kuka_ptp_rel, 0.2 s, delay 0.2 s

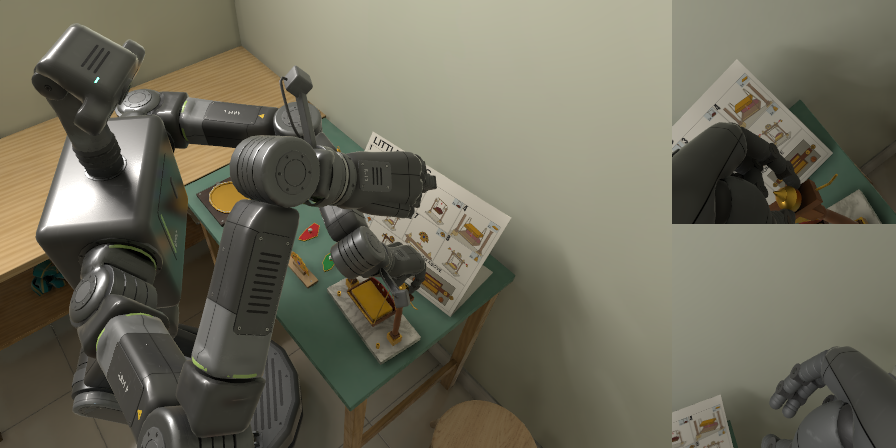R joints 125 57 -71 105 -91 82 -105, 440 -201 633, 29 50 -82, 95 -22 20, 22, tips 15 28 125, 24 65 126, 7 65 125, -10 40 66, -22 39 60. L joints 92 -14 -95 67 -124 96 -76, 507 -136 249, 3 2 -100, -91 -42 -4, 3, tips 6 -34 124, 24 -60 126, 7 -45 70, -10 -42 61, -22 -41 56. Torso joints 353. Base. Camera 297 -648 1110, 9 63 -77, 99 -13 0

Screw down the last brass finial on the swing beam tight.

R: GRIP(21.8)
L: GRIP(2.3)
L: SET_thumb({thumb_x -6.1, thumb_y 9.3, thumb_z 1.7})
L: SET_index({index_x 5.5, index_y -9.9, index_z 2.7})
